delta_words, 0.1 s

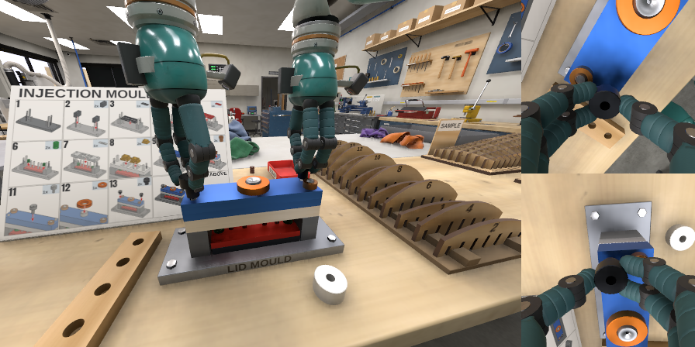R 69 87 274, -1 100 0, 19 0 -98, 16, tips 0 -17 145, 12 18 146, -12 15 145. L -90 83 206, 0 100 1, 67 1 -74, 16, tips 0 16 145, 12 -17 146, -12 -16 146. Base. Head 7 22. Camera 1079, 0 37 93, 100 0 0

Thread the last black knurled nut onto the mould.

R right 3 down 1 away 1 cw 29 close 15t500522489i500480492m500485494 L left 2 down 2 near 1 tipnear 1 cw 27 tipleft 1 close 15t500479491i500516494m500518492 B500500500 E500500
